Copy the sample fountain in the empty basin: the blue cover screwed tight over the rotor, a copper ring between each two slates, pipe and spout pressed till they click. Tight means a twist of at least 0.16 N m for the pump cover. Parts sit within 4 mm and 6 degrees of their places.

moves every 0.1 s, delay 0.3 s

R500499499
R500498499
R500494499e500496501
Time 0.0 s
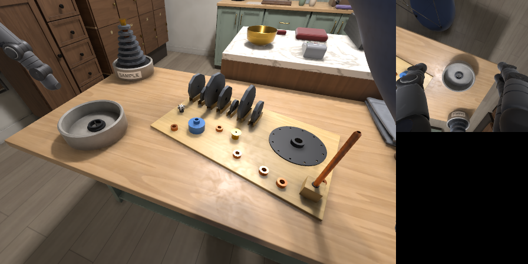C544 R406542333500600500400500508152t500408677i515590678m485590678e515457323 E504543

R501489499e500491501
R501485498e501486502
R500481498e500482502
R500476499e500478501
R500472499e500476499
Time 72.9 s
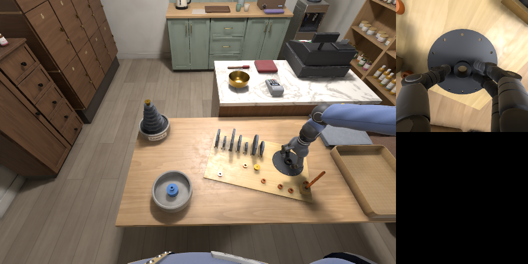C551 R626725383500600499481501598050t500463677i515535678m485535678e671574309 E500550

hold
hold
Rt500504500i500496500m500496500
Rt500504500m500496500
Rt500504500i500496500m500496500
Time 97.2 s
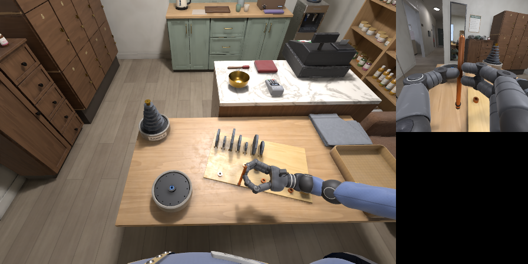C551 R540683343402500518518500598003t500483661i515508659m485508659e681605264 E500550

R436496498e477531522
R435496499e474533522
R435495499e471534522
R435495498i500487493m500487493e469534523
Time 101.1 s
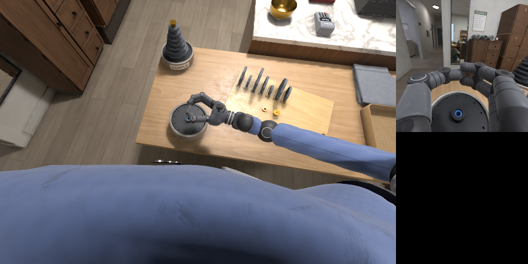C569 R488677351407500537537500593000t500491657i515506660m485506660e656638264 E512568

E634457
E625460
E601468
E566479
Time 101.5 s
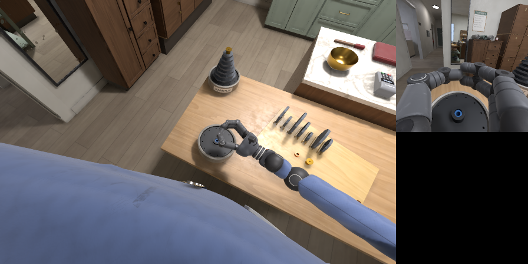C561 R538679342432500573573500568000t500491657i515506660m485506660e652640191 E537560

hold
hold
hold
hold
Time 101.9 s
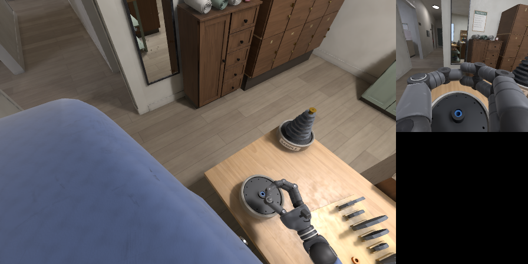C553 R577681315467500594594500533000t500491657i515506660m485506660e621643131 E560553

hold
hold
R496492500499500498500
R493487500498499495500t500496501i500504500m500504500
R486489499495497488500t500487503i500514501m500514501
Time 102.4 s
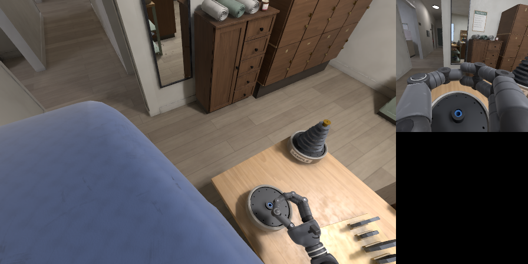C553 R579681312469500595595500531000t500491657i515506660m485506660e618643128 E562552

R479496498493496481500t500480502i500519500m500519500
R472499498490493475500t500481502i500519500m500519500
R467500498488490472500i500514500m500514500e526480517
R465500498488488471500e529480526
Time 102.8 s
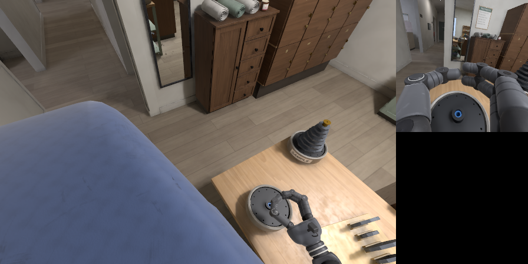C553 R574678312467511594593487534014t500479660i515516660m485516660e622639128 E562552

R465501498488486470500e530482535
R465501498488484471500t500500499e531482546
R465501498487482473500
R464501499487480474500
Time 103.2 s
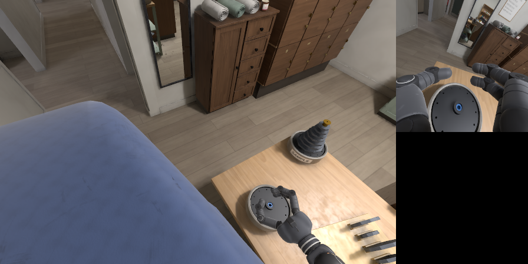C553 R560680310464540584574458552040t500467660i515530660m485530660e633632138 E562552

R465501499487479475500t500500499e528482583
R467501499488479478500e516492583
R470501500489480482500e510490585
R472501500489481484500e511479591
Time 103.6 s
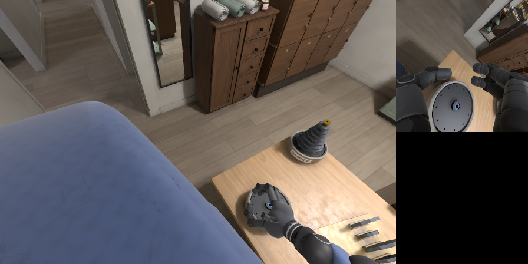C553 R546681309464566566538446575040t500468659i515530660m485530660e645626165 E562552

R473500500489482485500
R475501500489482487500
R477504500490483489500
R481507500491487491500
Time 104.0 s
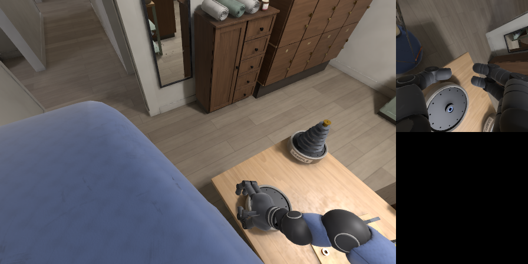C553 R535683307466582546503452587040t500468658i515530660m485530660e648621199 E562552

R487509499494492494500
R493509499497496498500
hold
R499501500499500500500
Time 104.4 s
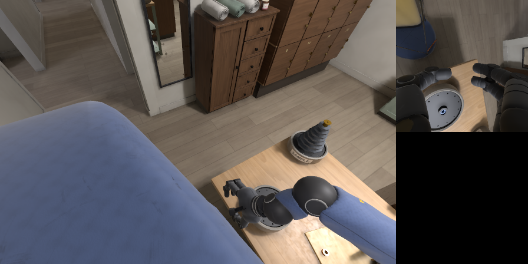C553 R528686306470590531480462590040t500468658i515530660m485530660e647613224 E562552

hold
hold
hold
hold
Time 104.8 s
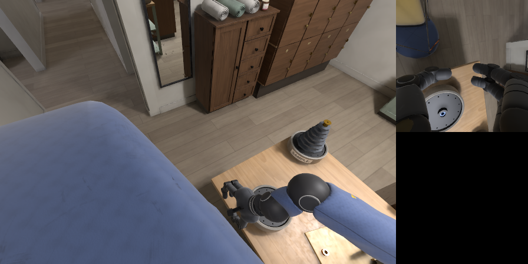C553 R528687306470591530479463591040t500468658i515530660m485530660e646614226 E562552

R498500500
hold
R498500500
hold
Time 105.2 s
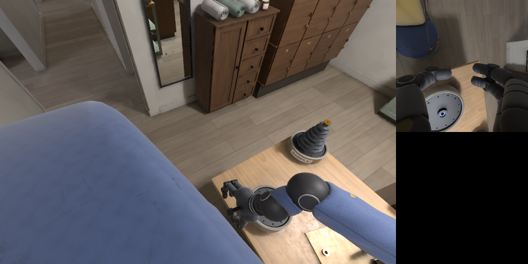C553 R528687306470591530479463591040t500468658i515530660m485530660e646614225 E562552

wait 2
B499501500
B496505500
B491511500
B486517500
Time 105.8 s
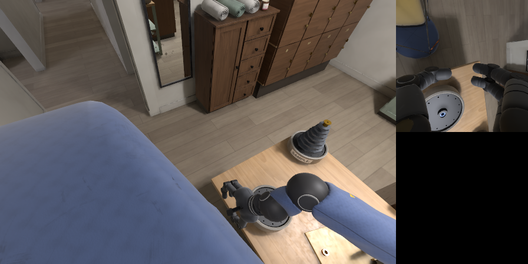C553 R527688306470591530479463591040t500468658i515530660m485530660e646614226 E562552

B481522500
B477527499
B473532499
B469537500
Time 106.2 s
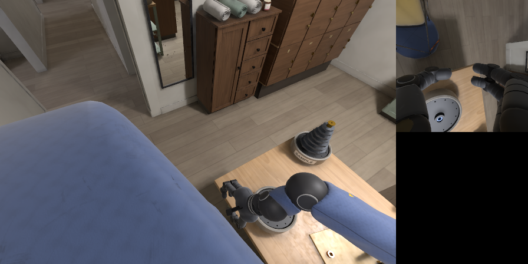C553 R526688306470590530479463591040t500468658i515530660m485530660e644614227 E562552

B466542500
B463545499
B459548499
B457552499
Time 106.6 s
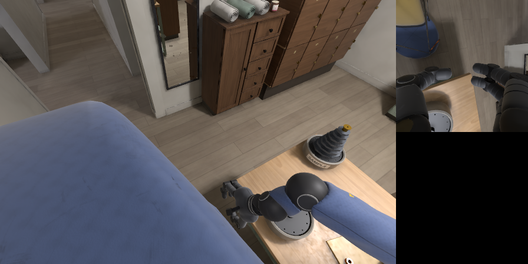C553 R527688306470591530479463591040t500468658i515530660m485530660e645614227 E562552

B455555499
B454555500
B453556500
B452558499
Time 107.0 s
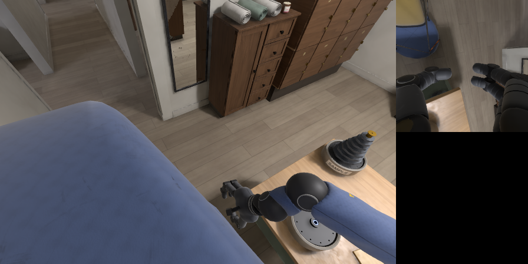C553 R527688306470591530479463591040t500468658i515530660m485530660e645614226 E562552

B452557499
B452557499
B453556499
B455555499
